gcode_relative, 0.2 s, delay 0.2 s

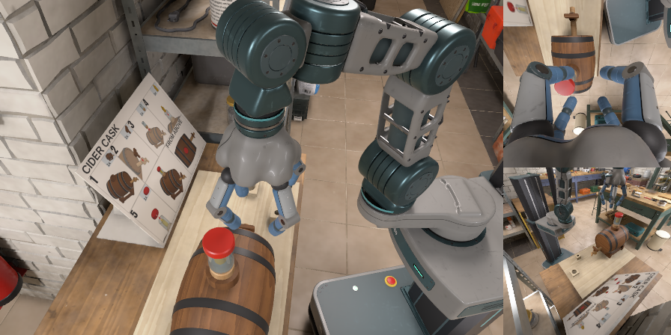R 528 70 387, 1 0 -100, -40 92 0, 67, tips 0 -43 157, 43 0 157, 0 43 158, -43 0 157. Base. Camera 598 399 812, -13 -69 -71, -98 19 -1

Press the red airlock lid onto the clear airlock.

G91 G1 X-5.7 Y-0.7 Z0.4
